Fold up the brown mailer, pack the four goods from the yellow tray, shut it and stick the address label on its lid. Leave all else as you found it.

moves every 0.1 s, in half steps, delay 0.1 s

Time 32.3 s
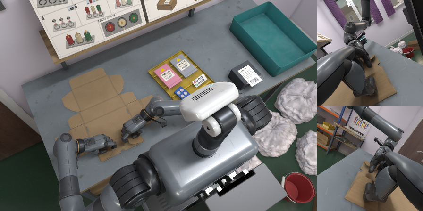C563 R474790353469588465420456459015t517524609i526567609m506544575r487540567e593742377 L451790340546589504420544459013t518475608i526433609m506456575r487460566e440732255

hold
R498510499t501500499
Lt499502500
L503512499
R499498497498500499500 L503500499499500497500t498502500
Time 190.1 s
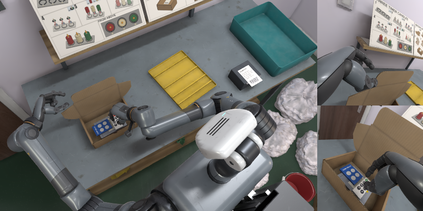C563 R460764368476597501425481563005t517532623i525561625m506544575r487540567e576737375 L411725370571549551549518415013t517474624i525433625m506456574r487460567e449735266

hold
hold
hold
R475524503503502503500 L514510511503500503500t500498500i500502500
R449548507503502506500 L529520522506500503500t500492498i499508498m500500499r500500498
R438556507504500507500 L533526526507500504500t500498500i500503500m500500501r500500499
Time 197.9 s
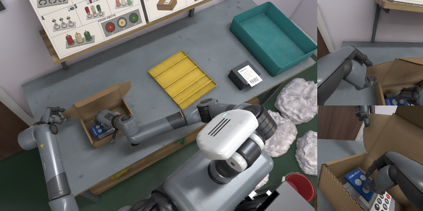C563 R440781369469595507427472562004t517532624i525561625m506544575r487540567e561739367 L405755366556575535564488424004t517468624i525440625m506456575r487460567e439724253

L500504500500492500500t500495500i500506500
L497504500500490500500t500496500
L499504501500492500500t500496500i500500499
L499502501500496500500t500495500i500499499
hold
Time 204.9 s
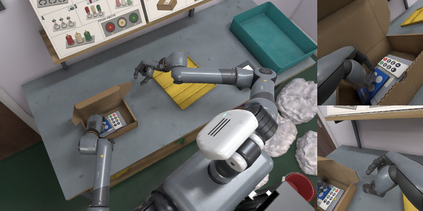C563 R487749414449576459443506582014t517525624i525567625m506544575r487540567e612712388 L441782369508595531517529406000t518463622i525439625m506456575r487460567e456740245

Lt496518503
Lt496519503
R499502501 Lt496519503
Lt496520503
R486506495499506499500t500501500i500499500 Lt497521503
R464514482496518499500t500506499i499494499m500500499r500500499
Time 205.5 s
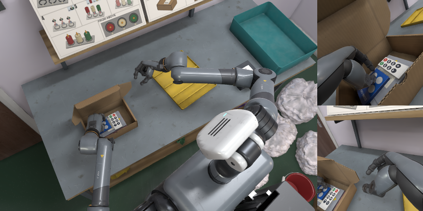C563 R485750414449576459444507583014t517525624i525567625m506544575r487540567e611714388 L441782370508595531517529406001t517465622i525439625m506456575r487460567e456740245

R448520473496524499500t500502500i500498500 Lt497522503
R443520470497526497500t500505499i500496499
R456516477497524497500t500509498i499492498m500500497r500500497 Lt496523503
R477508489497518500500t500503500i500497500m500500501r500500501 Lt496523503
R494504497500510500500t500502501i500499501m500500501r500500501
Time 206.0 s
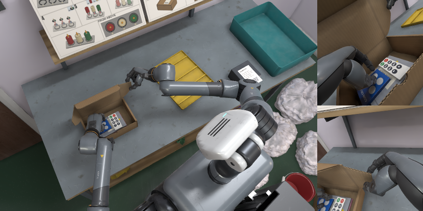C563 R474754408442575468463510592001t517534622i525559623m506544573r487540565e600727383 L441782369508595531517529406004t517468623i525439625m506456575r487460567e456740245

R500502500500508500500t500500501i500500501 Lt496522503
R499502499500510500500t500503501i500498501
R497502500500510500500t500504500i500496500 Lt497520502
R497502500500508500500t500505500i500496500
R497502500499508499500t500505500i500495500 Lt497519501
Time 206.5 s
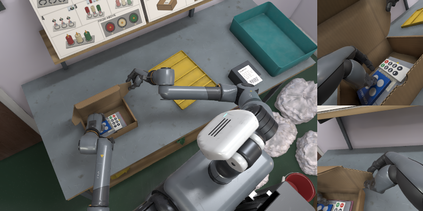C563 R475754408439575473471510595000t517536624i524557625m506544575r487540567e599730381 L441781370508595531517529406006t517470625i525439625m506456575r487460567e456740245

R497502500499508499500t500505500i500496500
R497502500500504500500t500505500i500495500 Lt497518501
Rt500504498i499495498
Rt501510496i499488495m500500497r500500498
Rt502517493i498482491r500500497 Lt497518501
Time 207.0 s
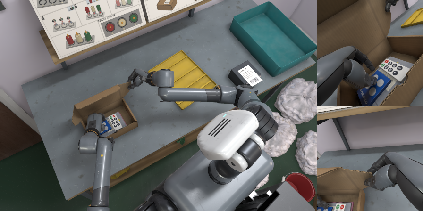C563 R475754407438575475474510596000t517540623i524554625m506544574r487540566e599731380 L441781369508595531517529406005t517470624i525439625m506456575r487460567e456740245

Rt503519492i499482491m500500497
R499502501500504500500i499482491m500500497r500500497 Lt497517501
R500502497499522499500m500500497r500500497
R503502491499542499500m500500497e477534472
R503502486499550501500m500500497r500500497e468538467 Lt496516502
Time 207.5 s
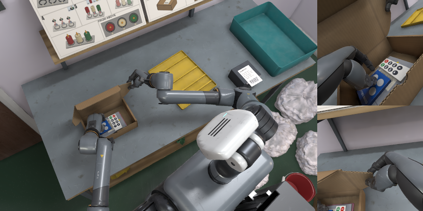C563 R475754407435575485490511599000t516541623i524553624m506544569r487540562e596735377 L441781369508595531517529406005t517469623i525439625m506456575r487460567e456740245

R502504483499550501500e462536464
R501504482500548500500m500500497r500500497e455532466 Lt496516502
R500502480500546500500e451528467 Lt496515502
R498502476500544500500m500500497r500501498e447524469
R495502476500540500500e448518473
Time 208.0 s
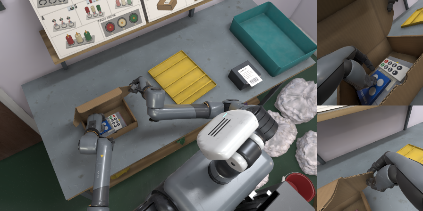C563 R476754402434574515534512593000t515543622i524553624m506544565r487541558e584743368 L441781369508595530517529406005t517469623i525439625m506456575r487460567e456740245

R491500475500534500500 Lt497514502
R489500473499528501500t506515494i498481491m500501499r500501499
R485500472499522501500
R482500472499516499500t505511496i499485493 Lt497513501
R485504472499500499500t501504499i500494498
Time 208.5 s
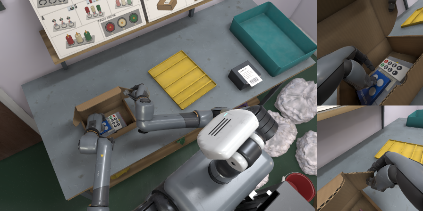C563 R475754396440573531557512581000t516543622i524554625m506545564r487542557e573746361 L441781369508595530517529406005t516469623i525439625m506456575r487460567e456740245

R488508472500484500500t499500500i500500499m500499501r500499501 Lt498513502
R488510475501476499500t499500500i500500499 Lt498513502
R484508479500472497500t499499499i500500499 Lt498512502
R480506481499470499500t499498499i500500499e522494518
R480506483500468500500t499495499i500503499m500500501r500500501
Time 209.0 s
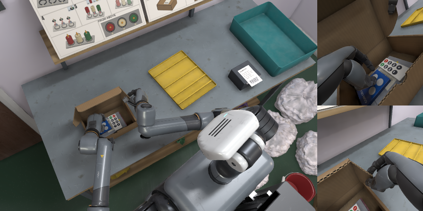C563 R472755389435574520541512591000t515539623i525560625m506544564r487541558e577746362 L441782369508595530517529406004t517468623i525439625m506456575r487460567e456740245

R481504485500466500500t501487500i501508499m500500505r500499505
R483504486499464499500t501481500i501513499m500500506r500499506
R484504490499464499500t502481500i501511499m500500506r500499506 Lt498512503
R489504495501462499500t502491500i501508499m500500506r500500504e535484528
R501504501501460499500t501499501i500503500r500500503e549476533
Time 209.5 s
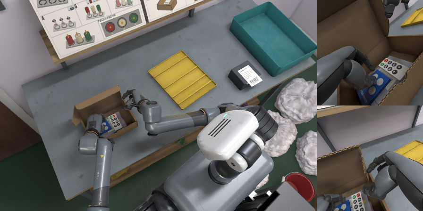C563 R469756385433574498509511599026t517518623i526576624m506544572r487540565e585743368 L441782369508595530517529406003t517468623i525439625m506456575r487460567e456740245

R516502510500456500500t500503501i500499500
R530502521499452499500i500497501 Lt497513502
R540502533499448499500t500502500i500495500m500500501
R544500556500444500500i500495500e585416559
R541498570500446500500i500495500
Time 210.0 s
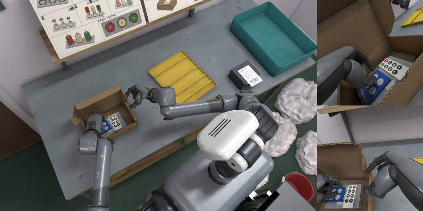C563 R478756391442575469464510593021t517521624i526574624m506544575r487540566e605730379 L441782369508595531517529406003t517468624i525439625m506456575r487460567e456740245

R525496555500466500500
R508498524 Lt497513501
hold
hold
R488496516507492504500t500496500i500504500 L497504497
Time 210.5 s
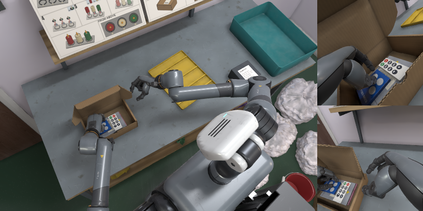C563 R482755397447575461451510586020t517522624i526571625m506544575r487540566e610720384 L441782369508595530517529406003t517468623i525439625m506456575r487460567e456740245

R479490527513482510500t500494500i501506500 L497482494t497518502i501496500
R477488530514478514500 L501460476494500497500t498522500i501491500
R478486526514480514500 L503444450491502497500t501513499i502486500
R481484523514480514500 L498444432490506496500t502503499i501488500
R479484525516480515500 L488452422488510492500t502496499
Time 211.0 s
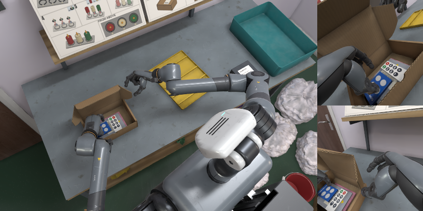C563 R476751404446574460435493576028t517516624i526577625m506544575r487540566e607716389 L441771360511596525516523404032t515490624i526426625m506456575r487460567e452734236

R479488527517480514500 L471466420488514489500t501495500
R479488527516480512500 L453472422490516485500e462420447
R488492516 L435478432490516482500e465432470
L420478445491514478500
R500502500499500501500 L411478462494510475500
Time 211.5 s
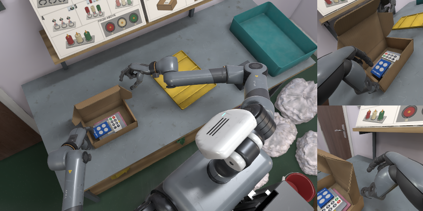C563 R472749409445574461427480565028t517516624i526577625m506544575r487540566e604710393 L428764340527595513505512401028t516485624i526423625m506456575r487460567e442716226

L406478477495508473500
R500502500500500500500 L409478499499502472500
R500500500 L418474522506496470500
L426472543513490469500
L438470562516484469500
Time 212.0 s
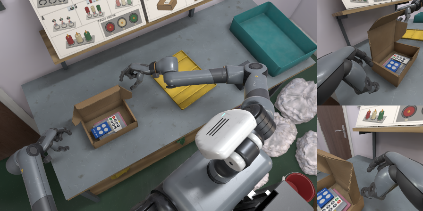C563 R472749409445573461427480565028t517516624i526577625m506544575r487540566e604710393 L406757342552584517509515402028t516485624i526423625m506456575r487460567e436717242

L461472573512486476500
L483474581508490483500
L509478589505492491500
L525480587
L521488553
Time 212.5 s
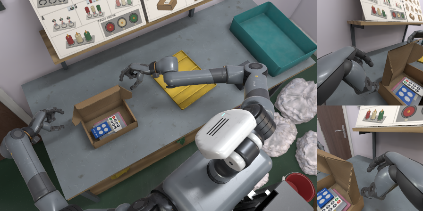C563 R472749409445573461427480566028t517516624i526577625m506544575r487540566e604710393 L403750365562573528520520404028t516485624i526423625m506456575r487460567e434718262

L506496517
L500500500
hold
hold
hold
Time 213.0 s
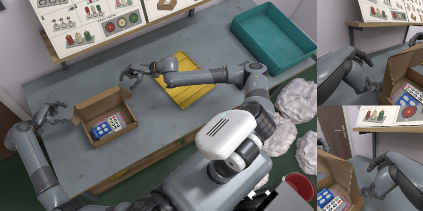C563 R472749409445573461427480565028t517516624i526577625m506544575r487540566e604710393 L404750367561574528520520404028t516485624i526423625m506456575r487460567e435718263

R503500500 L501498499
R503498497
R501498499 L500498497
hold
hold
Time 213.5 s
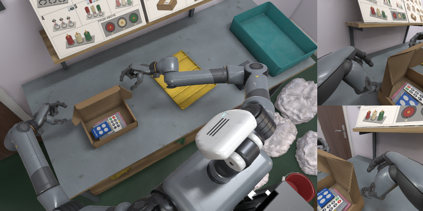C563 R473749409445573461427480565028t517516624i526577625m506544575r487540566e605710393 L404749367561574528520520404028t516485624i526423625m506456575r487460567e435718262

hold
R497500494 L510500501
R493498490500498500500 L518500504499500499500
R490498488499498499500 L521500504
R488500486 L521500504e501500487
R487502476 L531502502
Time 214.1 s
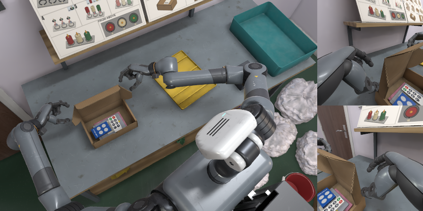C563 R471748407445574460426481565028t517516624i526577625m506544575r487540566e603711393 L408749368562574528520519404028t516485624i526423625m506456575r487460567e435719260

R484500468 L540502499
R482502464501500501500 L541504498
R484502465 L538504498501498501500
R487506468504500504500 L537508496506500503500t501500500
R488508469506500506500 L532510495506500503500
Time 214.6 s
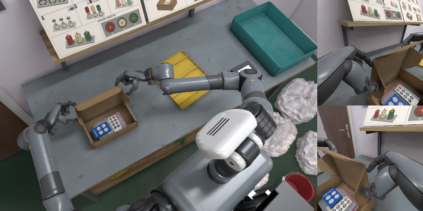C563 R467749400445574460426480565028t516516624i526577625m506544575r487540566e601717390 L417750368561574528521520404028t516484624i526423625m506456575r487460567e436721255

R494506480 L520506497504500501500
hold
R499500499 L503500500t502501500
R499500499500500500500
R501500499
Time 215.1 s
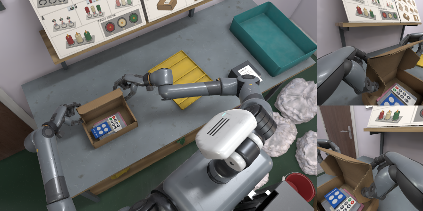C563 R465750395444573462427477564028t516516624i526577625m506544575r487540566e600722387 L421751367560574531520523405028t516484624i526423625m506456575r487460567e438723251

R508510486506500503500t501500500 L508510486506500503500
R518522470513500507500 L518522470513500507500
R523528461516502510500t502499500 L523530461516500510500
R522528466516502510500 L519530463516500510500
R519530471514500508500 L516532469514500508500
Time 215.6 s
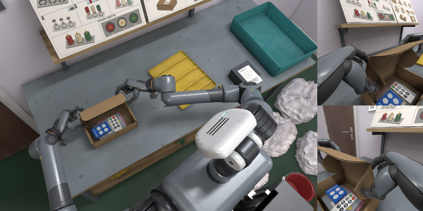C563 R469755390440574469428468562028t517516623i526577625m506544575r487540566e605732377 L424756361556574537519533407029t517485624i526421625m506456575r487460567e444728242

R516532477513500510500 L512534473513500507500
R517532483512500508500 L509534476511500505500t500497500r500500499
R518530484510500507500 L507532476510500507500t500493499i499507499m500500498r500500498
R511518488507500504500 L504522484t500489499i499511499m500500497r500500497
Rt500505500i500496500m500500499 L500510494501500501500t501490499i499512499r500500497
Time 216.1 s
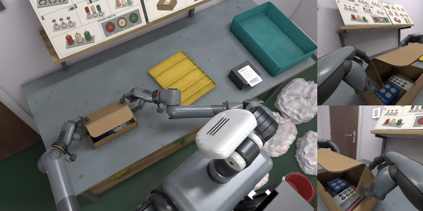C563 R474763385435573477431456557030t518515623i526578625m506544575r487540566e609740365 L427764355551573546516544412027t517482623i526421625m506456574r487460566e450733237

Rt499508499i499493499m500500497r500500497 Lt501496500i500508500m500500497r500500497
Lm500500497r500500497
R500500500m500500497r500500497 Lt501501500i500503500m500500497r500500497
Rt501502500i500498500m500500497r500500497 Lt501502500i500501499m500500497
Rm500500497 Lt501503500i500500499r500499499
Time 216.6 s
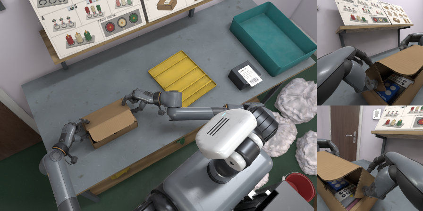C563 R474763384435573478431455557021t516521623i526573624m506544572r487540563e609740365 L427764355551573546516544412021t516478623i526425625m506456570r487460561e450733237

R499500499t501500501i500499501r500501499 Lm500500499r500499500
Rm500500499 Lt500503500i500499500m500500502r500500502
Rm500500501r500501502 Lm500500503
Rt500499500m500500502r500500502 Lt500501500i500501500m500500503r500500503
Ri500500499m500500503 Lm500500502r500500502
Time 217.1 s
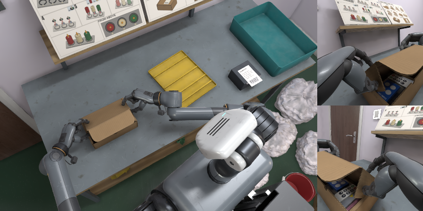C563 R474763384435573478431455557021t516521624i526573625m506544570r487541563e609740365 L427764354551573546516544412024t516481623i526423624m506456570r487459563e450733237

R500500500r500500501 Lm500500502
R503492514497502500500t501497500i500502500m500500502r500500501 Lr500500501
R508482532494504497500t501493500i501506500m500500502r500500502
R500478550480510486500t501490500i501509500m500500503r500499503 Lm500500501r500500501
R489478561463520473500i501508500e474442583
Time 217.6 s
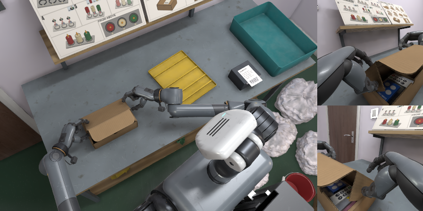C563 R474760391437573475432463563030t517515623i526578625m506544574r487541565e609735371 L427764354551573546516544412024t516481623i526424624m506456573r487459565e450733237

R476482563452526463500t500495500 Li500501501
R466486562448528459500
R446500534449526452500
R424512502451522447500 Li500501500
R412520479455518446500
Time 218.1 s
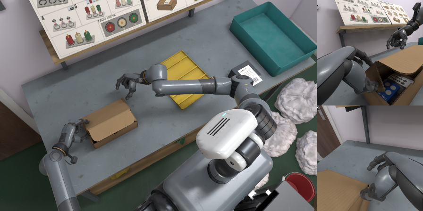C563 R462759401459577451447524582037t517510623i527583625m506544575r487540567e585722389 L427764354551573546516544412025t516481623i526423625m506456573r487459565e450733237

R407522470458516449500
R410522461464512457500
R416524455468508467500
R427522458471506475500
R437522462474506481500e391458454
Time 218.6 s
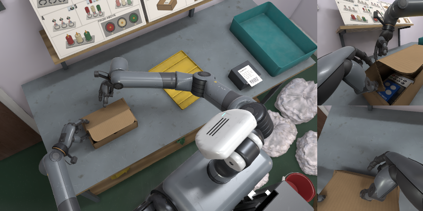C563 R439765390480566428472567569037t517510623i527583625m506544575r487540567e545714383 L427764354551573546516544412025t516481623i526423625m506456573r487459565e450733237

R450520469480506483500e407450455
R474516478494504492500e453474474
R498514487506502500500e504506501
R510516490510500504500
R510514490510500504500 L500496497t501498500i500503499
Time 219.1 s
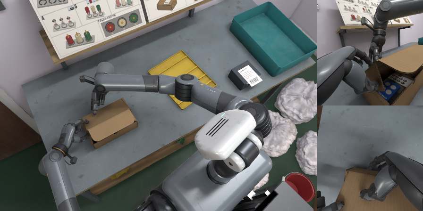C563 R434769383482563425478572566037t517510623i527583625m506544575r487540567e536710378 L427764354551573546516544412025t516481623i526423625m506456573r487459565e450733237

R507508493 L484482488501500499500t501494500i499507499m500500499
Rt499500500 L473466474508498494500t501493500m500500498r500500499
L482452452518496484500t501493499i500507499m500500497r500500498e518500464
L505450433522494477500t501493499i500507499m500500497r500500497e537506444
Rt498501500 L520464442512494481500t500503501i500499501m500500503r500501502
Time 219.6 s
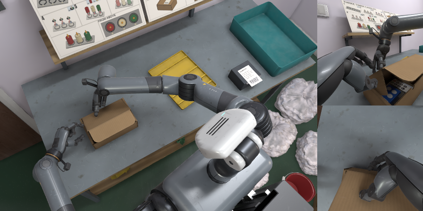C563 R434770383481564426477571567039t518508623i527583625m506544575r487540567e538711379 L424755345556562555524551417013t517474622i525432624m506456571r487459563e454732229

Rt497501500 L515486473t500497500i500504500m500500503r500500502
Rt497501500 L504498496500500497500t499504501i500498501m500500504r500500504
hold
R499500501500500500500 L499500501500500500500r500500501
hold
